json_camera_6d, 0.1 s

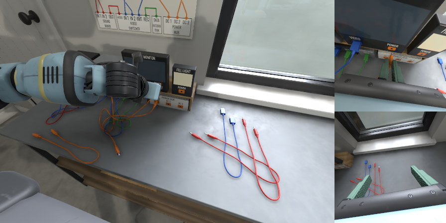R 431 6 227, 10 0 100, 99 11 -10, 110. L -54 -70 510, 24 -1 97, 94 24 -23, 10. Base. Head 17 46. Camera 430, 0 -70 -72
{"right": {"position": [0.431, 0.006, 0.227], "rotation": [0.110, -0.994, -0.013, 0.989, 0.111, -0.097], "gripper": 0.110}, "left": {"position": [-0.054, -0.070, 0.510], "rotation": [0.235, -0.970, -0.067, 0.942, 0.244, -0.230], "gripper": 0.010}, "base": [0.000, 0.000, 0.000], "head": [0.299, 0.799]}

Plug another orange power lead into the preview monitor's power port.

{"right": {"position": [0.431, 0.006, 0.226], "rotation": [0.110, -0.994, -0.014, 0.989, 0.111, -0.096], "gripper": 0.110}, "left": {"position": [-0.053, -0.072, 0.513], "rotation": [0.238, -0.969, -0.069, 0.940, 0.247, -0.234], "gripper": 0.001}, "base": [0.000, 0.000, 0.000], "head": [0.299, 0.799]}
